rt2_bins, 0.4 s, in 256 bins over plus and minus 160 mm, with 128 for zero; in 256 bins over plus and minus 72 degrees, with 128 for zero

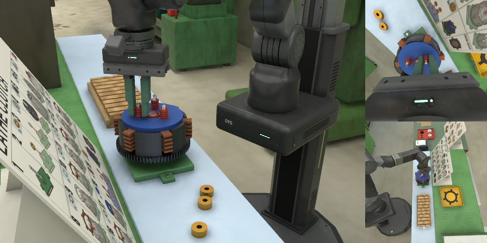R 593 42 123, 0 0 -100, 58 -81 0, 15. Base. Camera 1024 593 429, -64 -64 -43, -71 70 0

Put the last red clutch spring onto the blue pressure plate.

0 128 128 128 128 128 128 196 128 128 128
